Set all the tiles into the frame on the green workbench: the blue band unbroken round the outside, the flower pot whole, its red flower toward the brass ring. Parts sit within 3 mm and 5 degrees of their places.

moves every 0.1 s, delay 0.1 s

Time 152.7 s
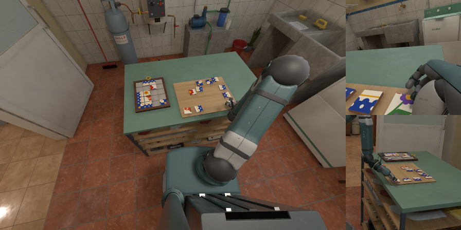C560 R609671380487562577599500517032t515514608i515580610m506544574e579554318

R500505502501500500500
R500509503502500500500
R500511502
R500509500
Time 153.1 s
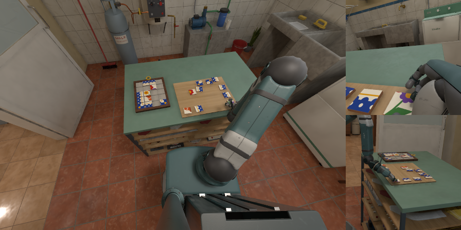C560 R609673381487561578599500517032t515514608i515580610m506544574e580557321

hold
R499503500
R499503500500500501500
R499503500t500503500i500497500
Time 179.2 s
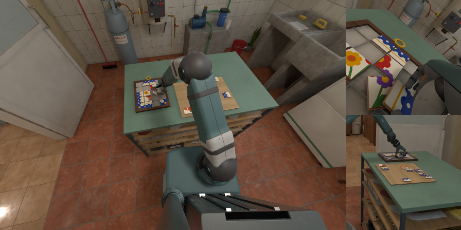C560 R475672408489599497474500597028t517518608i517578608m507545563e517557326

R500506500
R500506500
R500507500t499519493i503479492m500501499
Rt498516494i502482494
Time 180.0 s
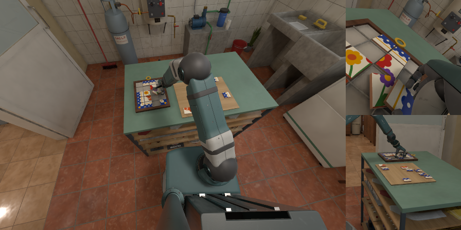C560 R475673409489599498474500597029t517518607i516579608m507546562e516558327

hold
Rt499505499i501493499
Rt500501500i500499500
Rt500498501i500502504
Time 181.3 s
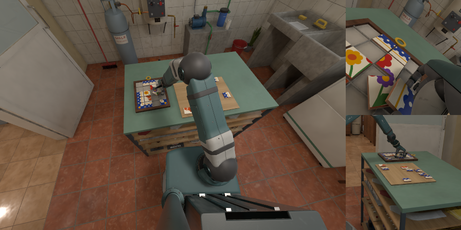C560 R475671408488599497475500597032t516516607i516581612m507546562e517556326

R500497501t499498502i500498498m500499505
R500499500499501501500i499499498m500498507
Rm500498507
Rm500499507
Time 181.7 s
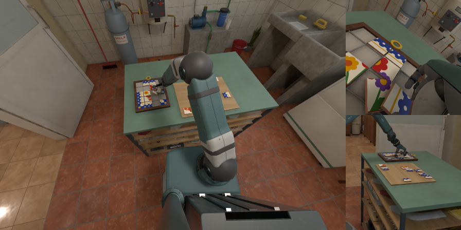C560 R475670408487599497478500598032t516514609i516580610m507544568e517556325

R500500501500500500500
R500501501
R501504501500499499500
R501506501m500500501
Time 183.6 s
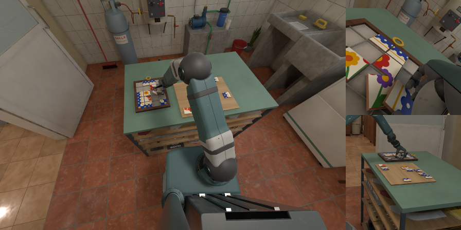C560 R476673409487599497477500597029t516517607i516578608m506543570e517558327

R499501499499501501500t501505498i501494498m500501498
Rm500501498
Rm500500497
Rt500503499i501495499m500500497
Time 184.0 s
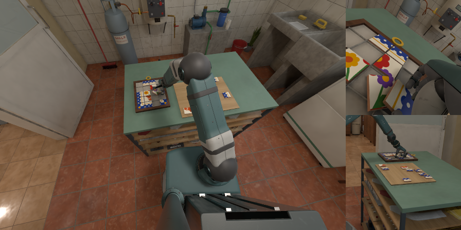C560 R475673409486599497478500598028t517517607i516578608m506544567e516558327

Rt499502499i500496499
Rm500500501
Rt499501499m500500502
Ri500497500m500500503
Rm500500503
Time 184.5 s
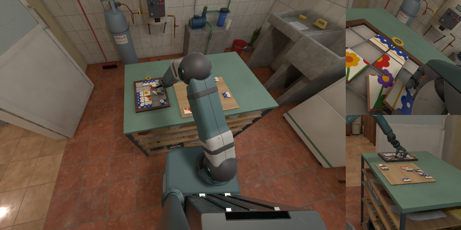C560 R475673409486599497478500598028t517517607i516578608m506544567e517558327

Ri500498500
Rt500501500i500499500m500500499
R500500500t500499500i500501501
Rt500498501i500502503
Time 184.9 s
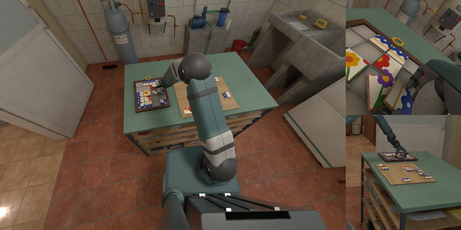C560 R475673409486599497478500598029t516517607i516579608m506544568e517558327

Rt500498501
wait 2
R500499500
R500497500
R500494500
R500492500t499498501i499499499m500500502
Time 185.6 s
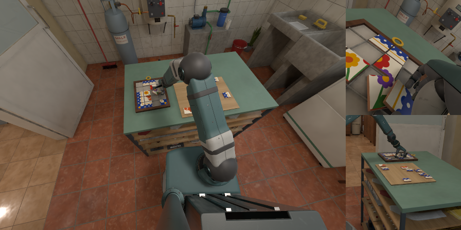C560 R475672409486599497478500598032t516515608i516581611m506544568e517557326

R501493500m500500504
Rt499499501i500499499m500500505
R500499500500500500500m500500504
hold
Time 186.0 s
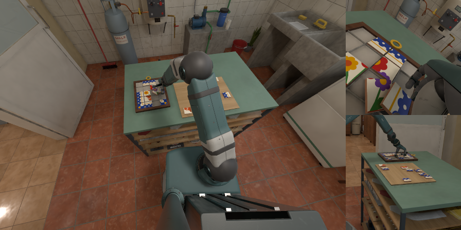C560 R476670409486599497478500598033t516514608i515580610m506544571e517556326

hold
Rm500500501
hold
R500502501500501501500
R500504501500502501500
R500506501
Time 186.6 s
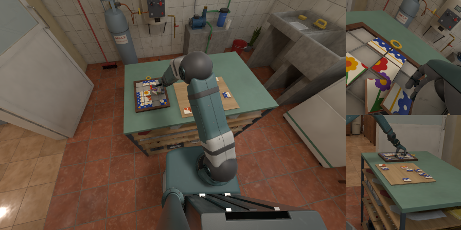C560 R475671409485599497479500598032t515514609i515579610m506544574e517557326

R500507501500501501500
R500505500
R500502500500500500500
hold
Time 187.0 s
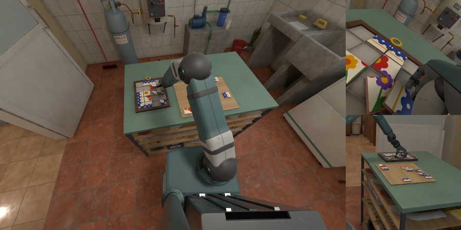C560 R475673409485599497480500598032t515514609i515579610m506544574e517558327

hold
Rt500502499
Rt500504499i500496499m500500499
Rt501502498i501498498m500500501
Rt501504500i501496499m500500499
Rt500503500i500498500m500500498
Rt500503499i500497499m500500497
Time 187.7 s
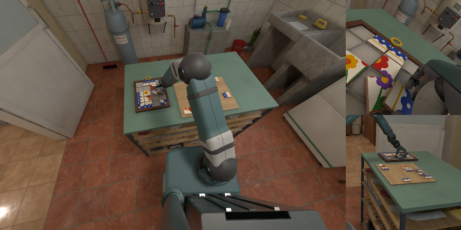C560 R475673409485599497480500598029t516517608i516578609m506544573e517558327

R501501500t500503499m500500497
hold
R501501499500499499500t500505499i501495498m500500498
Rm500500498
Rt500506499i501494498m500500497
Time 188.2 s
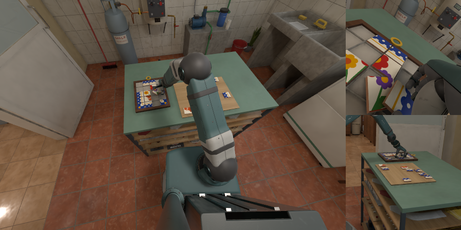C560 R475673409486599497479500598029t516517607i516578608m506544570e517558327

R500501499500499500500t500504499i500495499m500500497
Rt500503499i500497499m500500497
Rt500502499
Ri501497499m500500501
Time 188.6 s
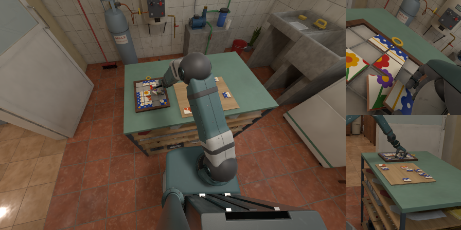C560 R475673409486599497478500598029t516517607i516578608m506544566e517558327

Rt500501500i501498500m500500502
Ri500498500m500500503
Rm500500503
Rt499500500m500500503
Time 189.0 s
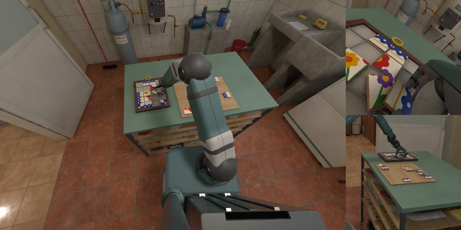C560 R475673409486599497478500598029t516517607i516579608m506544568e517558327

hold
Rm500500502
Ri500499500
R501500499m500500499
Rt500499500i500501501m500500499
R500500500t500498501i499502504
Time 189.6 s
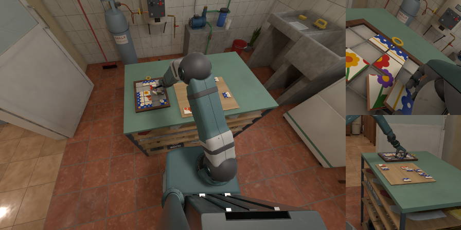C560 R476673408486599497478500598029t515517607i516579608m506544571e517558327

hold
hold
Rt500499500
R500498500
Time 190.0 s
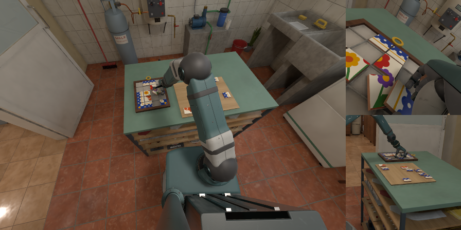C560 R475673408486599497478500598032t515515608i515581612m506544571e517558327

R500497500
R500494500t499499502i500500499
R501493500t500499502i501499498m500500502
R501494500t500499501m500500503
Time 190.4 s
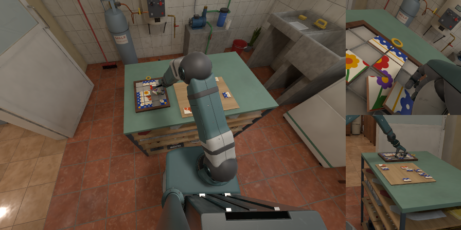C560 R475671408486599497478500598033t515514609i515580611m506544571e517556326

R500496501
Rm500500502
hold
hold
R501500500499499499500
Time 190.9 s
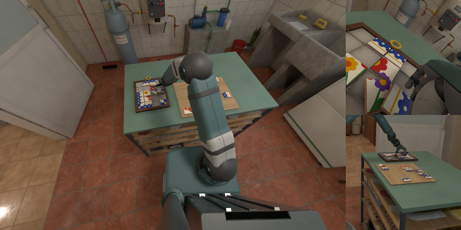C560 R475670409486599497478500598033t515514609i516580610m506544574e517556326

R502500501498499498500
R504500501497499497500
R504500502496499497500
R502503501
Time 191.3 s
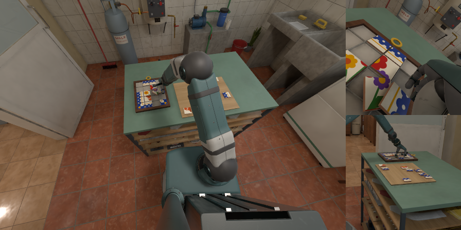C560 R477670409490599493477505597033t515514609i516580610m506544574e517557326

R500505500
R499507499
R498506499
R499505500
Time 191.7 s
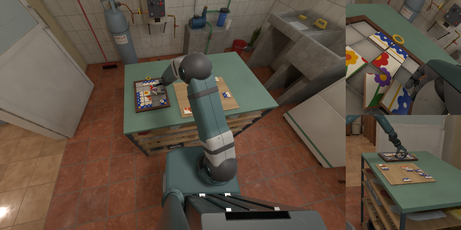C560 R477672409490599492477506597033t515514609i516580610m506544574e517558327

R499502500
R500501500
Rt501505498i500495498
hold
Rt501505498i500501500
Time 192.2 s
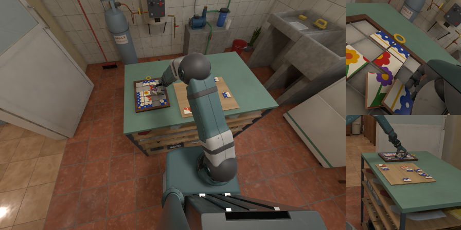C560 R476673409490599492477506597030t515515608i516578609m506544574e517559327

Rt500503500i500498500m500500499
Rm500500498
Rt500503499i501495497
Rm500500498
Ri501496498
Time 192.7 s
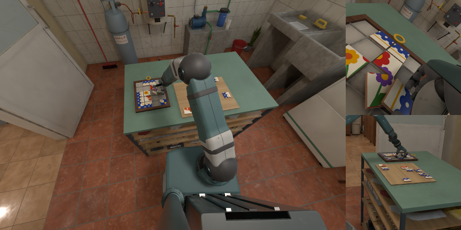C560 R476673409490599492477506597029t516517607i516577608m506544572e517558327

Rt500504499
Rt500505499i500495499m500500499
Rt500506498i500493498
R500499500
Rt500508498i501492498m500500498
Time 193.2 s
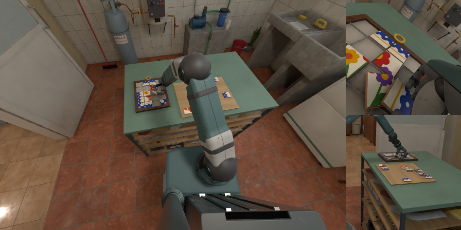C560 R476673409490599492477506597029t516517607i516578607m506544571e517558327

R500498500i501491498
R500497500t500508498
R500496500t500509497i502490497m500500499
R500496499502500501500t500510497i502489497
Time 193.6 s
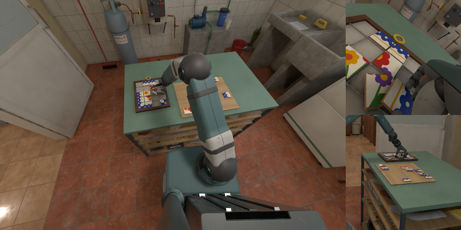C560 R476672409490599492477506597028t516517607i516578608m506544569e517558327

R500496499504500502500
R499496499504500502500
R499498499503501502500t500511497i502487496m500500499
Ri502486496
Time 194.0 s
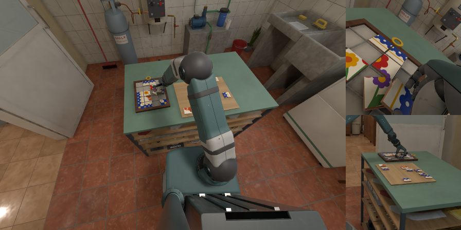C560 R476671409488599496477501597028t516518607i516578608m506544568e517556326

Rt500512496
Rt500513496i502485495m500500499
hold
Rt500514496i502484495
R501500500
R502501500t500515495i502483494m500500499
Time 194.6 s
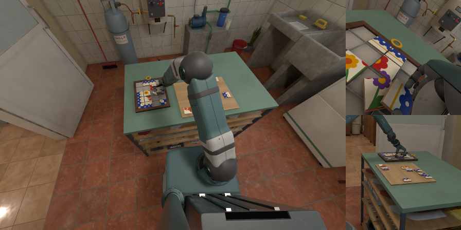C560 R476671409487599497477500597028t516518608i517578608m506544567e517556326

R502506499
R501511499t500517494i502482493
R500510500
R500507500
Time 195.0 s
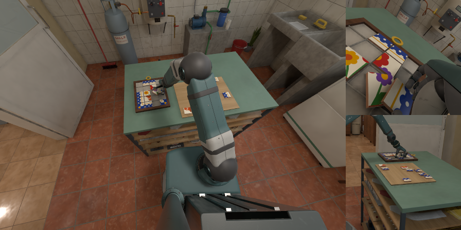C560 R476673409487599498478499597028t516518608i516578608m506544566e517558327

Rm500501498
Rt500515495i502483495
Rt500513496i502485496m500501498
Rt500511496i502486496m500500498
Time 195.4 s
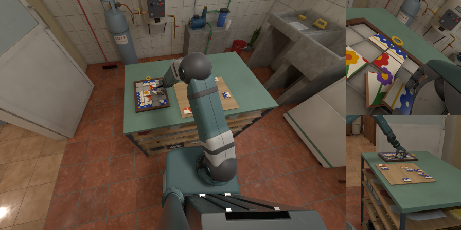C560 R476673409487599498478499597029t516518607i516579608m506545564e517558327

Rt499510497i502487496
Rt499509498m500500499
Rt500511497i503485495
Rt501518495i504478492m500500501
